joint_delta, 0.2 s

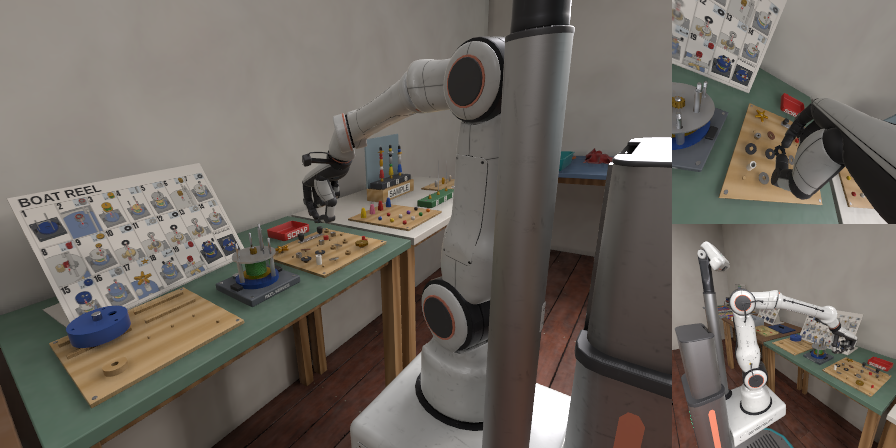R joints 22 -12 117 -4 40 -20, 555 -157 125, 6 -2 -100, 96 -27 6, 5, tips 25 47 155, 26 83 158, 9 64 89, -14 61 80, -31 59 73. Torso joints 365. Base. Camera -160 533 426, 66 -69 -30, -74 -67 -8

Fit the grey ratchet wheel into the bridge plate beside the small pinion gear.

R424491491328527739495t501509496i502490495m500500500r500500500l501499500 B500500500
